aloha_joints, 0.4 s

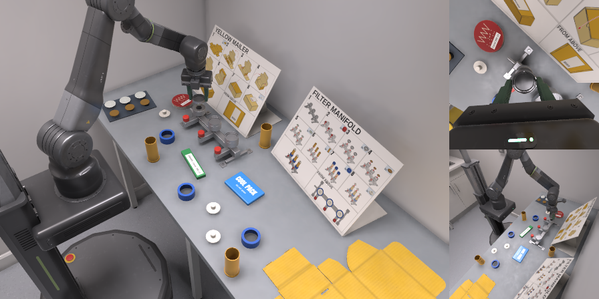R joints -18 44 82 3 49 -30, 592 110 133, 6 6 -100, 72 -70 0, 51. Torso joints 490. Base. Camera -38 -951 1087, 41 57 -71, 82 -58 0
[-0.307, 0.771, 1.437, 0.053, 0.856, -0.526, 0.46, 0.490, 0.000, 0.000, 0.000]

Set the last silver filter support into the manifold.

[-0.309, 0.782, 1.441, 0.053, 0.841, -0.525, 0.42, 0.490, 0.000, 0.000, 0.000]
